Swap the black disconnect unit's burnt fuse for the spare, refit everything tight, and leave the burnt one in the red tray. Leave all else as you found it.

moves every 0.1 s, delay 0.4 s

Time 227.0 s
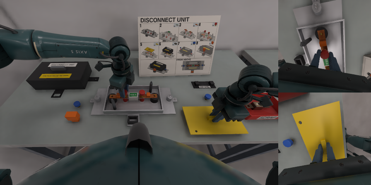C550 R576610306500600500500500400013e630534259 L484604334499600501549500587026e415533309 E500550

L499500500499540501500
L499500500499525501500
L500500500500512501500
hold
L500500500500500501500
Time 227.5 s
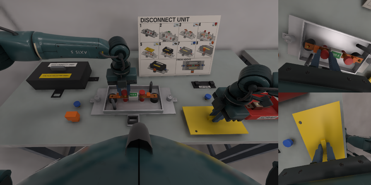C550 R576610306500600500500500400013e630534259 L484604334499600499599500490026e415534309 E500550

hold
L500500500500500501510
hold
hold
hold
L499500500500496500500
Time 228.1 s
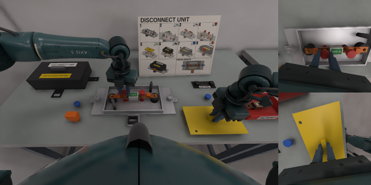C550 R576610306501600500500500400013e630534259 L484604334499600499597500474026e415535309 E500550

L500500500501475500500
L500500500501453500500e501495500
L500500500501443500500
L500500500501441500500
L500500500501441500500
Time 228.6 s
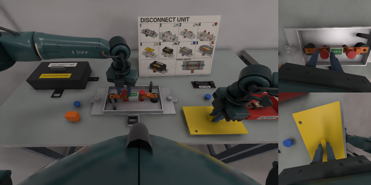C550 R576610306500600500500500400013e630534259 L484604334499600499598501481036e415535309 E500550

L500500500501442500500
L500500500501442500500
L500500500501441500500e501495500
L500500500501442501500
L500500500501441501500
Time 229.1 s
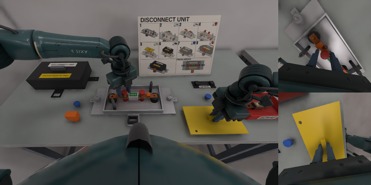C550 R576610306500600500500500400013e630534259 L484604334499600499571502570036e415533309 E500550

L500500500502441500500
L500500500502442500500
L500500500501442500500
L500500500501441500500
L500500500501441500500e501496500
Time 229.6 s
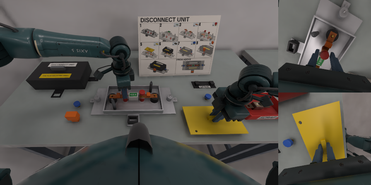C550 R576610306500600500500500400013e630534259 L484605334498600499458500591036e416532309 E500550

L500500500501441500500
L500499500501441500500
L500500500501442501500
L500500500501442501500e502494500
L500500500501441500500
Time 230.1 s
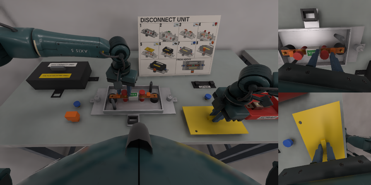C550 R576610306500600500500500400013e630534259 L484605334499600499401499515036e416531309 E500550

L500500500501442500500
L500500500501445500500
L500500500501458500500
L500500500501475500480
L500500500500489500500
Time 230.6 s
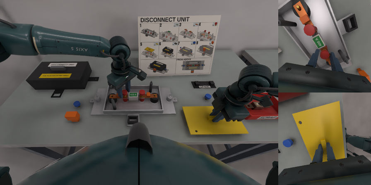C550 R576610306500600500500500400013e630534259 L484605334499600499453499412036e416529309 E500550

hold
L500500500500499500500
L500500500500504500500
L500500500499524500500
L500500500499545500500
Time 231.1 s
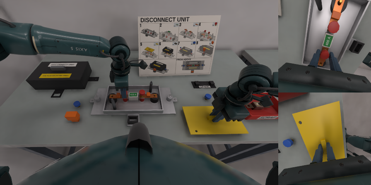C550 R576610306500600500500500400013e630534259 L484605334499600499505500400027e416529309 E500550

L500500500499555500500e500500500
L500500500498556500500
L500500499498555500500
L500500499498556501500
L500500499498556501500
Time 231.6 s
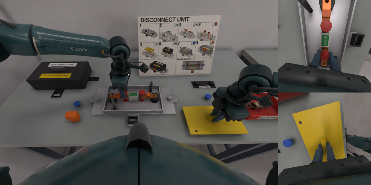C550 R576610306500600500500500400013e630534259 L484605334499600500461500408026e416529309 E500550

L500500499498556501500
L500500499498556501500
L499500499498557501500e503499501
L499500499499556501500
L499500499499556501500
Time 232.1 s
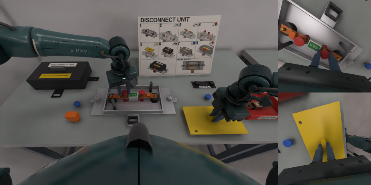C550 R576610306501600500500500400013e630534259 L484605334499600500401499488026e415531309 E500550

L499500499499556501500
L499500499499555501500
L499500499498556501500
L499500499498557501500
L499500500498555500500
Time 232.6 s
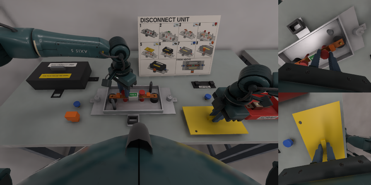C550 R576610306500600500500500400013e630534259 L484605334499600500434500575026e415532309 E500550

L499500500498556500500e500500500
L499500500498556501500
L499500500497556501500
L499500500497556501500
L499500500498557501500
